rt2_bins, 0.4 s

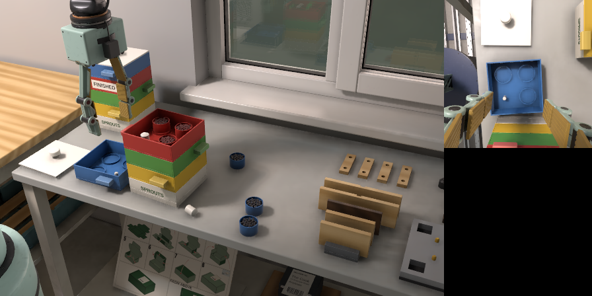R 528 39 163, 0 -2 -100, 98 -18 1, 93. Base. Camera -321 -714 739, 76 39 -52, 44 -90 -3

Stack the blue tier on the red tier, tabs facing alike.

0 125 140 66 128 128 163 37 128 128 128
